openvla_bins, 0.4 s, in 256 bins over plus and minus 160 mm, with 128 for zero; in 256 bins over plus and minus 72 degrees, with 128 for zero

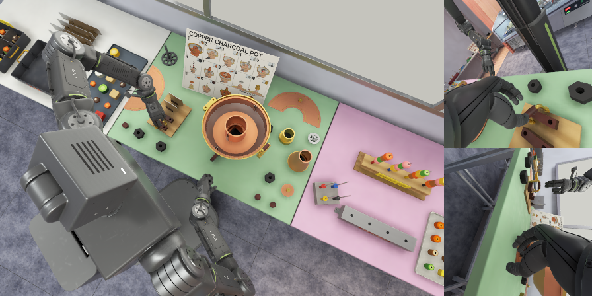R -44 156 1177, 58 -15 80, -49 -85 20, 28, tips 13 19 105, 20 60 106, 5 60 106, -8 34 55, -18 33 50. L -293 -128 1193, 0 26 97, -37 -90 24, 25, tips 12 -21 104, 20 -59 105, 6 -58 105, -8 -34 55, -18 -33 50. Base. Camera 1228, 0 -26 -96

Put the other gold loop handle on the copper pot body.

128 128 128 128 128 128 91 128 128 128 128 128 128 128 128 128 128 128 128 128 128 128 128 132 140 128 127 128 81 128 128 128 128 128 128 128 128 128 128 128 128 128 128 128 128 128 128
